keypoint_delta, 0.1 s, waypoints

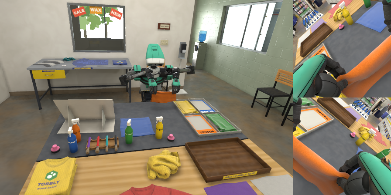R 102 639 1535, 7 100 -2, 31 -4 -95, 0, tips 16 44 122, 21 58 126, 5 55 124, -13 50 122, -27 53 110. L 288 641 1566, -6 100 -2, -1 2 100, 0, tips 16 -45 122, 22 -59 126, 5 -56 125, -13 -50 121, -28 -52 109. Base. Camera 806, 2 41 91, 100 -4 0

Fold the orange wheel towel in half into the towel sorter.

R501501500499500501499500501t506535478i499475488m500490495r500500500l500500500 L502501500498500500498500500t504466479i497526488m500513493r500499500l500499500 B492559474
